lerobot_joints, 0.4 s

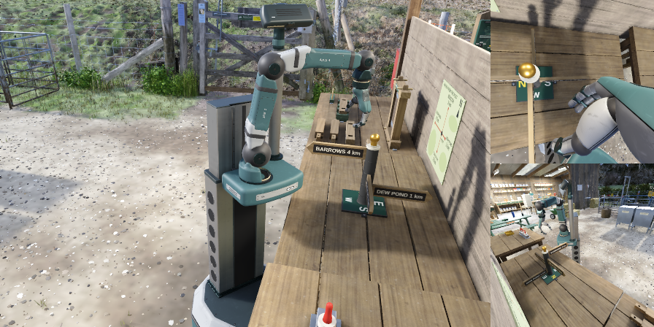R joints -69 2 92 85 70, 175 393 447, -60 2 -80, 80 -2 -60, 61, tips 15 9 124, 21 85 126, 4 85 125. Torso joints 568. Base. Camera 1152 -735 931, -76 47 -44, 53 85 1
{"j1.pos": -68.5, "j2.pos": 1.5, "j3.pos": 92.5, "j4.pos": 85.4, "j5.pos": 70.2, "grip.pos": 63, "thumb_x.pos": 15.4, "thumb_y.pos": 9.0, "thumb_z.pos": 123.9, "index_x.pos": 20.9, "index_y.pos": 84.8, "index_z.pos": 125.6, "middle_x.pos": 4.2, "middle_y.pos": 84.7, "middle_z.pos": 125.0, "t1.pos": 567.6, "forward.pos": 0.0, "left.pos": 0.0, "turn_left.pos": 0.0}

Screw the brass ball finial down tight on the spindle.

{"done": true}
